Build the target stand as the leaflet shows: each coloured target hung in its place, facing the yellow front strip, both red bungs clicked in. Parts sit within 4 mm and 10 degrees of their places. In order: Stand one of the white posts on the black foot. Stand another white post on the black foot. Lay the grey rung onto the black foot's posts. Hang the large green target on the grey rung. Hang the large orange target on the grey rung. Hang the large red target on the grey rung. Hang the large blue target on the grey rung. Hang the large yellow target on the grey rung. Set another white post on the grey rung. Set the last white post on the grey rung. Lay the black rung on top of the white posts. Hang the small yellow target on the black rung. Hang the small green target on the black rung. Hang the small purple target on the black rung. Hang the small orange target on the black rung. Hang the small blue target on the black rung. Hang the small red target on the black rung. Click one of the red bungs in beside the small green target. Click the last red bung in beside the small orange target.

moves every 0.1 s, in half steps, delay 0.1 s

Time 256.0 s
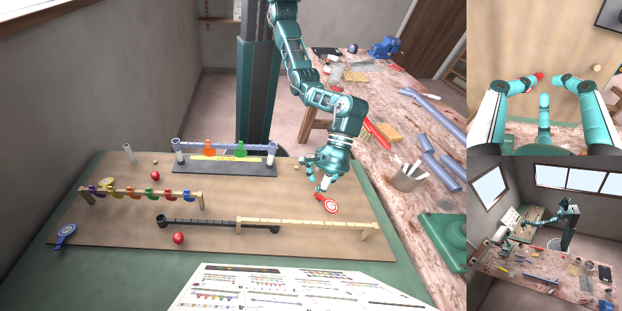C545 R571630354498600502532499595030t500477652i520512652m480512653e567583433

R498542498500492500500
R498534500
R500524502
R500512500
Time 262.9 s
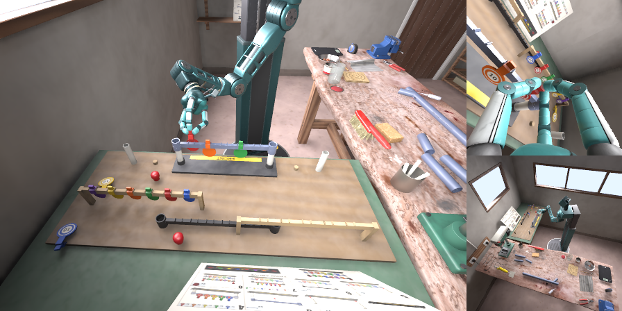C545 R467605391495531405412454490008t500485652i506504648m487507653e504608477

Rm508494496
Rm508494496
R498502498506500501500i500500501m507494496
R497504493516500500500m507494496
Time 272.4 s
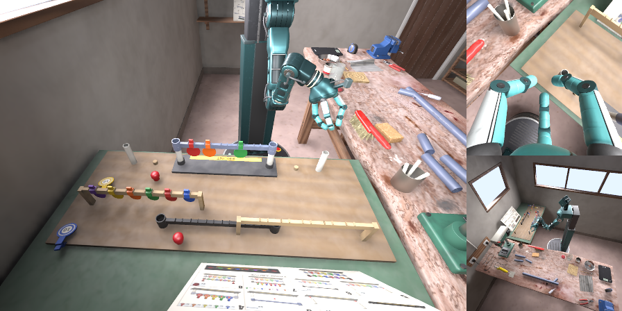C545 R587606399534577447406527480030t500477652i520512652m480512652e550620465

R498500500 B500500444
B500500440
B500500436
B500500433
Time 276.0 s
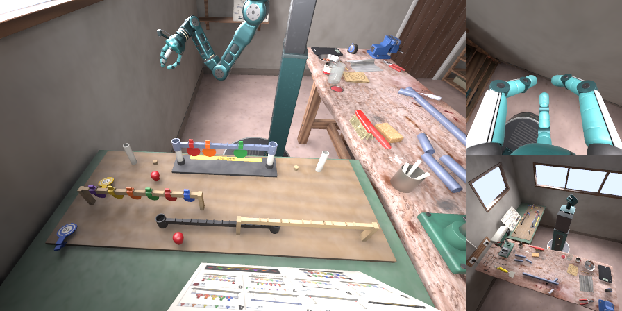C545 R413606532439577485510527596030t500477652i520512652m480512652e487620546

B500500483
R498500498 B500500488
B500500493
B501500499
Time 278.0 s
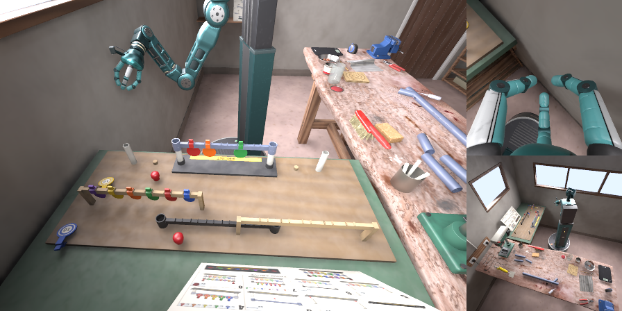C545 R380606466453577457464527589030t500477652i520512652m480512652e438620513

B550504582
B549504581
B548504580
B547504578
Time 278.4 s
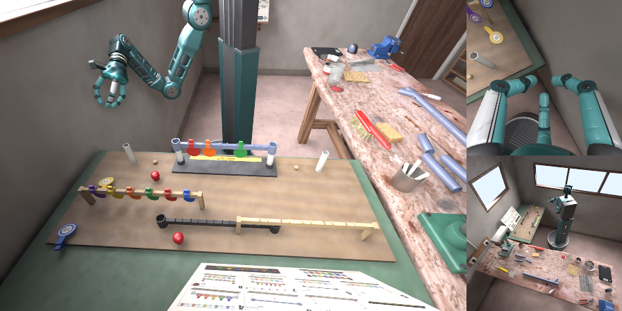C545 R379606429465577447443527577030t500477652i520512652m480512652e424620489

B546504574
B544504570
B540503565
B537503560
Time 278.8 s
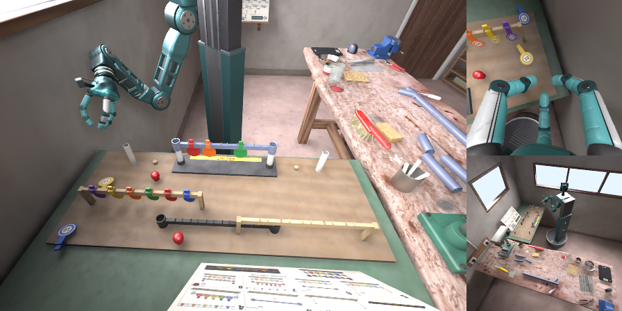C545 R387606395479577440426527562030t500477652i520512652m480512652e416620465

R502498502 B534503555
B531502549
B526502541
B522502536
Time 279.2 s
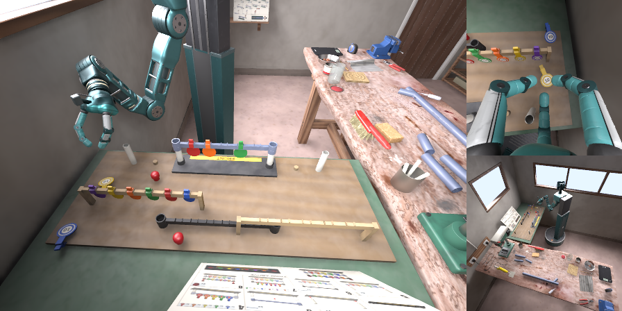C545 R398606372489577438417527548030t500477652i520512652m480512652e414620445

B518501528
R500498502 B513501520
B508501514
R499498504
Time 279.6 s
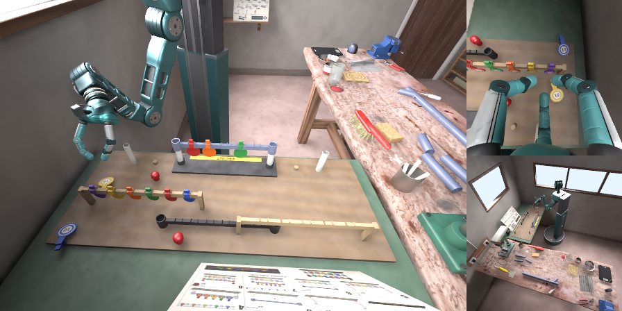C545 R404606360495578437413527540030t500477652i520512652m480512652e414620435

hold
hold
R500500500
hold
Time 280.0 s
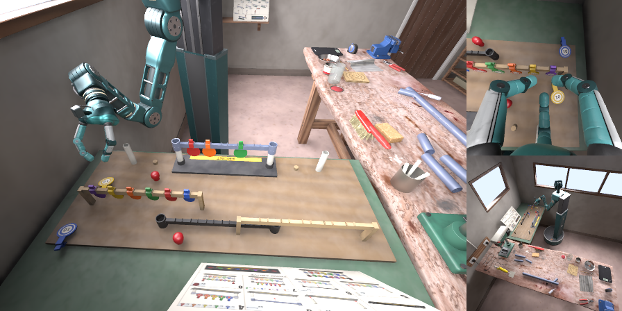C545 R405606360495577437412527540030t500477652i520512652m480512652e414620434

hold
hold
hold
hold
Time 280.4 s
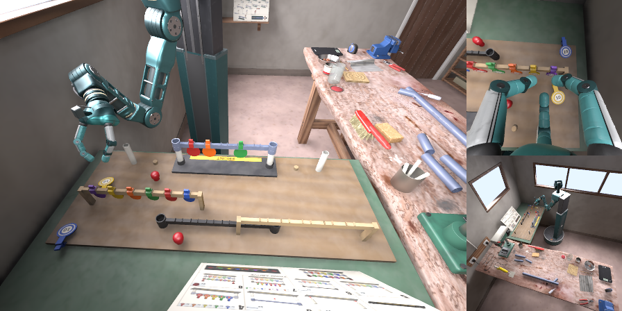C545 R405606359496577437412527539030t500477652i520512652m480512653e415620434

hold
R487506468502510490500 B500500500
R472514436507520479500
R462522413509526471500
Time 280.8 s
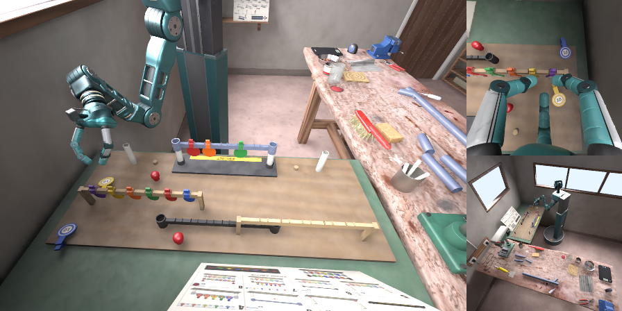C545 R403607355497578438416531544030t500477652i520512652m480512653e414619433

R457528402508530467500
R453538399510534465500
R453544401510538465500
R454550405510538465500
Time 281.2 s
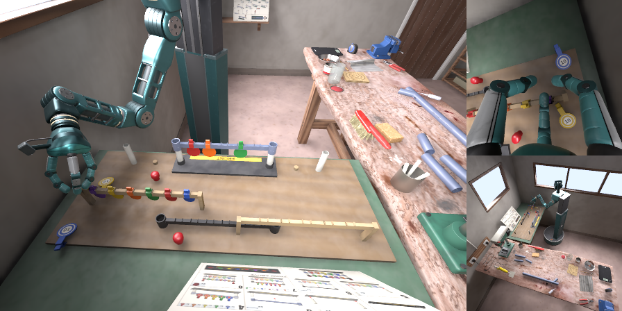C545 R394614334504583445437545564030t500477652i520512652m480512653e411613424

R456552414512536468500
R463548430510532474500
R472538444509526479500
R480528461506520485500
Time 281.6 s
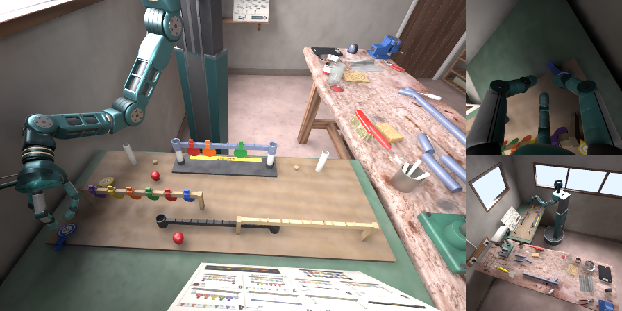C545 R386625318510587451466549580030t500477652i520512652m480512653e407603415

R486520472502514490500
R491514484501510494500
R494506488
R497504493500502498500
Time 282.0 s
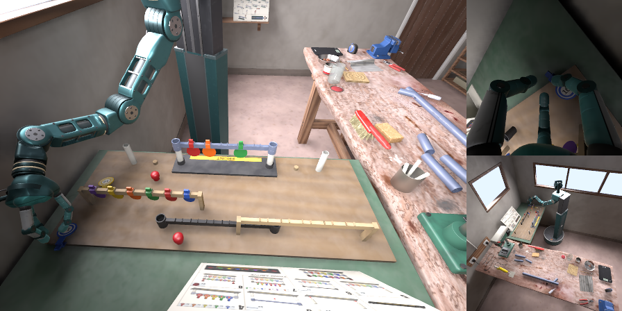C545 R383628312512587453477549584030t500477652i520512652m480512653e405598411

R498502498500502498500
R498500500
hold
hold
R504520491500504500500
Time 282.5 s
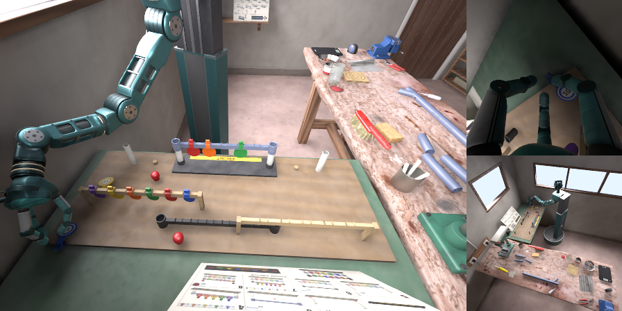C545 R383629312512587453479549585030t500477652i520512652m480512653e405597410

R506540483502508500500
R506544481502508500500
R506536481
R505528487
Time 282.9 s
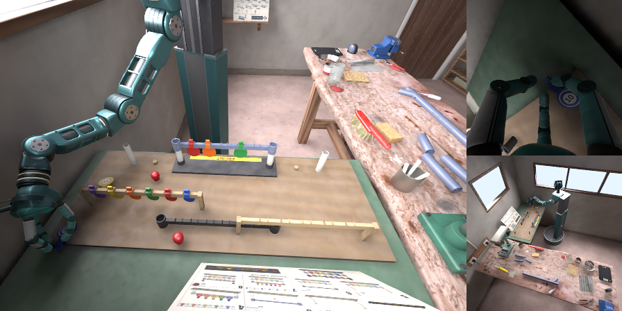C545 R384636309510588453482548586030t500477652i520512652m480512653e407596409

R502518490
R499510496
hold
R500500500
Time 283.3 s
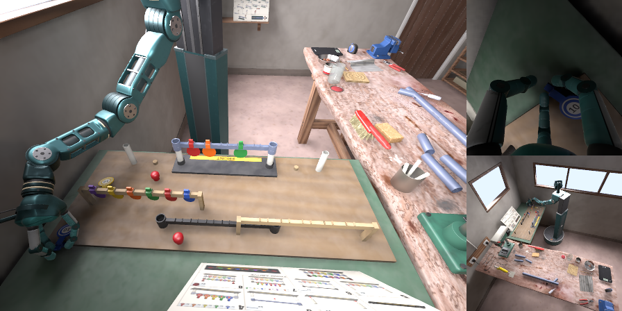C545 R384640306510588453483548586030t500477652i520512652m480512653e407594407

hold
Rt500502500i498499500m503499500
Rt500504500i497498500m504497500
Rt500504500
Rt500504500i496498500m505497500
Rt500504500i496498500m505497500
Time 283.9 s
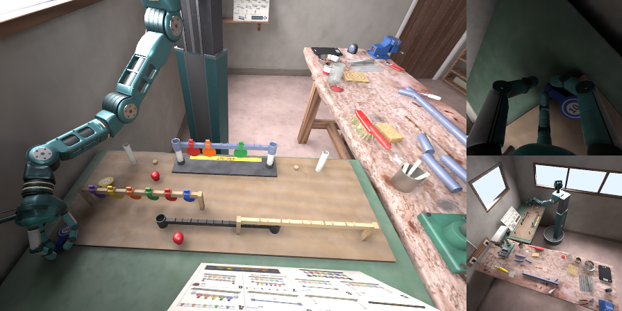C545 R384640306510588453483548586024t500480652i518510652m483510653e407594407

Rt500504500
Rt500501500i499500500m502499499
Rt500503499i495497498m506497497
R500498500t500507496i490494494m511494493
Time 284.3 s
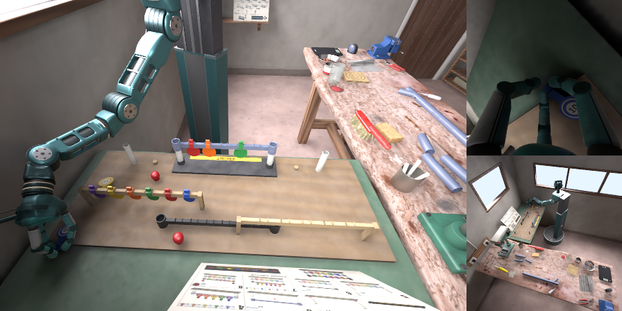C545 R384640306510588453483548586016t500484652i515509652m487508653e407594407

R500488500t500511494i484491491m515491491
R500478500
R500470500t500504498
R500470500
